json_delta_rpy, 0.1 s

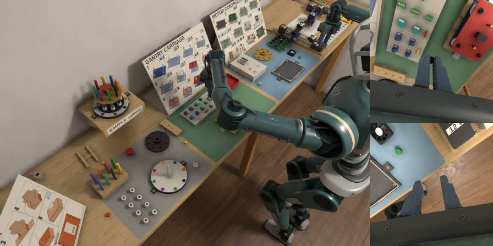R 457 -521 975, 0 1 -100, -30 -95 -1, 30. L 541 253 1006, 1 1 -100, -95 -31 -1, 7. Base. Camera -82 931 1946, 48 -40 -78, -64 -77 0

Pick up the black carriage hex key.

{"left": {"grip": 0.00}, "base": {"forward": 2.3, "left": -17.6, "turn_left": 1.7}}
